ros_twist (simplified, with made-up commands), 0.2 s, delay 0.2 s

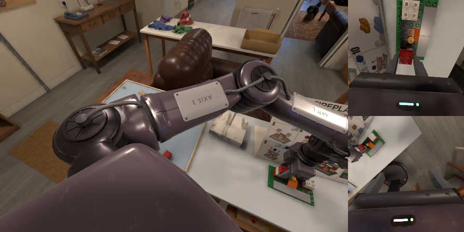R 471 -304 352, 3 -1 -100, -10 -100 1, 110. L 562 -36 64, 0 0 -100, -88 -48 0, 37. Base. Head 54 50. Camera 102 60 633, 37 52 -77, 81 -59 0

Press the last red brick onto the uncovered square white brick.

right_twist: {linear: {x: -0.001, y: 0.002, z: 0.001}, angular: {x: 0.00, y: 0.00, z: 0.00}}
right_gripper: {position: 0.110}
left_twist: {linear: {x: -0.157, y: 0.163, z: 0.037}, angular: {x: -0.03, y: 0.02, z: -0.11}}
left_gripper: {position: 0.043}
cmd_vel: {linear: {x: 0.000, y: 0.000}, angular: {z: 0.00}}
head: {pan: 0.00, tilt: 0.00}
